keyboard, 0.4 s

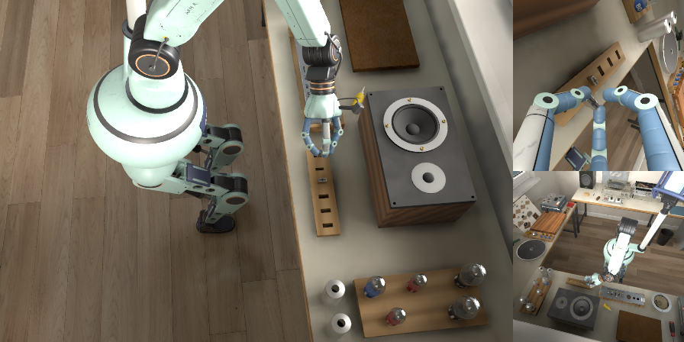R 148 1103 582, 5 71 -70, -84 -36 -42, 20, tips 0 -20 147, 14 8 145, -15 10 146. Base. Camera 1202, -2 90 43, 100 2 0

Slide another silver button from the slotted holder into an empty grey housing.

> d3 r28 w88 x15 thumb 0 0 -1 middle -1 -1 0
